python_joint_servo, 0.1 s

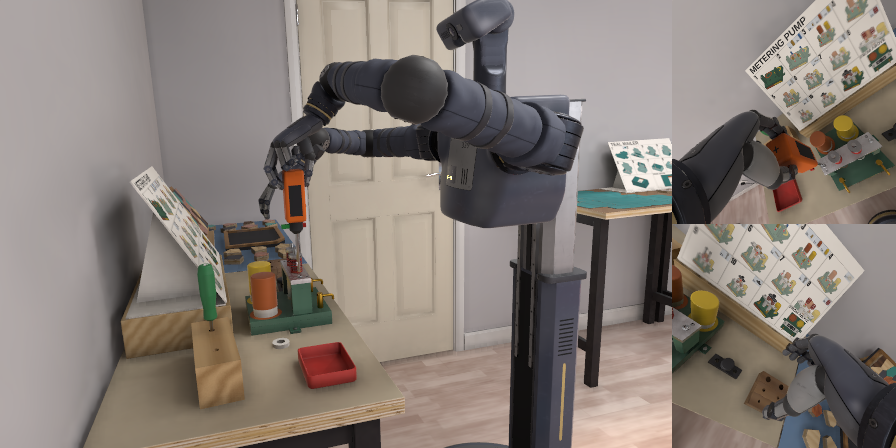R joints 80 76 -75 125 62 -71 51, 491 -306 198, 0 0 -100, 100 2 0, 85, tips 15 -3 125, 21 96 125, 4 96 125, -13 98 121, -27 95 107. L joints 107 22 -84 107 73 -94 84, 507 13 318, -2 1 -100, -100 -2 1, 36, tips 14 -21 124, 23 -72 125, 6 -73 125, -10 -43 56, -22 -42 50. Torso joints 736. Base. Camera 644 990 426, -22 -95 -20, -97 23 -5
right.servo_j([1.388, 1.329, -1.310, 2.183, 1.090, -1.237, 0.895])
right.gripper.move(0.085)
right.move_thumb(0.015, -0.003, 0.125)
right.move_index(0.021, 0.096, 0.125)
right.move_middle(0.004, 0.096, 0.125)
right.move_ring(-0.013, 0.098, 0.121)
right.move_little(-0.027, 0.095, 0.107)
left.servo_j([1.870, 0.387, -1.468, 1.866, 1.268, -1.649, 1.463])
left.gripper.move(0.036)
left.move_thumb(0.014, -0.021, 0.124)
left.move_index(0.023, -0.072, 0.125)
left.move_middle(0.006, -0.073, 0.125)
left.move_ring(-0.010, -0.043, 0.056)
left.move_little(-0.022, -0.042, 0.050)
torso.move(0.736)
base.move(0.000, 0.000, 0.000)

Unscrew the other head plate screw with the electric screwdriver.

right.servo_j([1.388, 1.330, -1.310, 2.185, 1.090, -1.235, 0.896])
right.move_ring(-0.013, 0.097, 0.122)
right.move_little(-0.027, 0.098, 0.105)
left.servo_j([1.868, 0.389, -1.468, 1.873, 1.266, -1.650, 1.467])
left.gripper.move(0.021)
left.move_thumb(0.017, -0.051, 0.115)
left.move_index(0.022, -0.056, 0.121)
left.move_middle(0.005, -0.059, 0.121)
